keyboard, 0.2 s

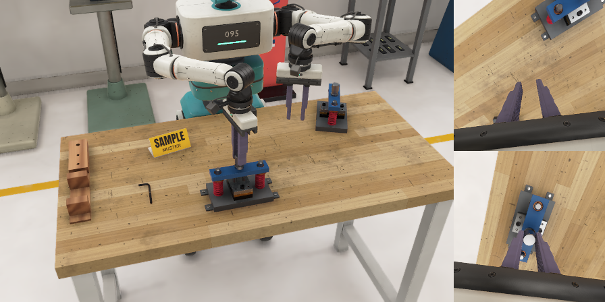R 24 834 1095, 0 100 0, -40 0 92, 25. L 201 790 1252, 0 100 0, -99 0 14, 31. Base. Camera 976, -1 59 80, 100 1 0

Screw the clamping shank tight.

R> e24 x25
